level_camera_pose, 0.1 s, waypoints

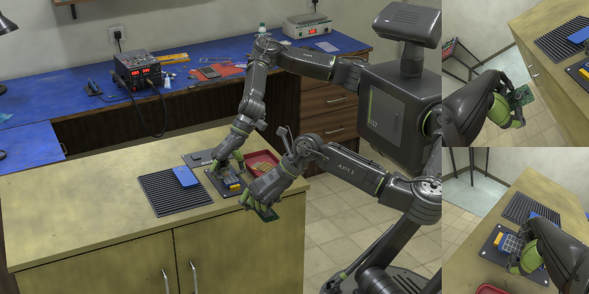R -18 901 1403, 8 97 -21, -92 0 -38, 21, tips 17 21 107, 17 71 108, 7 44 67, -10 42 59, -22 40 53. L 61 861 1200, -8 97 22, 93 0 37, 24, tips 17 -20 107, 17 -73 108, 6 -45 65, -10 -42 57, -22 -41 52. Base. Camera 918, -2 49 87, 100 5 0
R495725601508597479408500462021t500500500i500500500m500500500r500500500l500500500 L515715550492597522593500537024t500500500i500500500m500500500r500500500l500500500 B500500500

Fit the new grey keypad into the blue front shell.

R496726601508597479407500463017t499502499i500496499l501500500 L515715550492597521593500537009t500496499i500505499m500500499
